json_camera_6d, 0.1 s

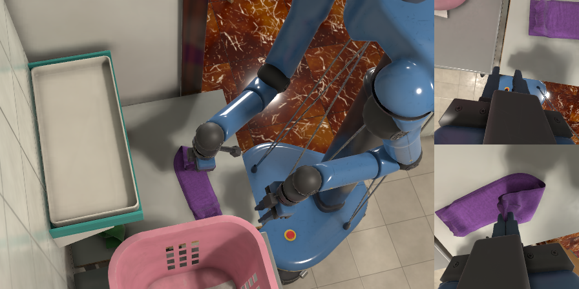R -53 61 1749, -15 37 92, -16 -93 34, 5. L 131 200 1690, -46 48 75, -24 -88 42, 28. Base. Camera 2514, 6 -44 -90
{"right": {"position": [-0.053, 0.061, 1.749], "rotation": [-0.976, 0.091, -0.198, -0.157, -0.926, 0.345], "gripper": 0.005}, "left": {"position": [0.131, 0.200, 1.690], "rotation": [-0.853, -0.017, -0.521, -0.237, -0.878, 0.416], "gripper": 0.028}, "base": [0.000, 0.000, 0.000]}

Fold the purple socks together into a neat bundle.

{"right": {"position": [-0.058, 0.090, 1.755], "rotation": [-0.957, 0.205, -0.208, -0.257, -0.929, 0.268], "gripper": 0.000}, "left": {"position": [0.131, 0.200, 1.690], "rotation": [-0.853, -0.017, -0.521, -0.236, -0.878, 0.416], "gripper": 0.028}, "base": [0.000, 0.000, 0.000]}
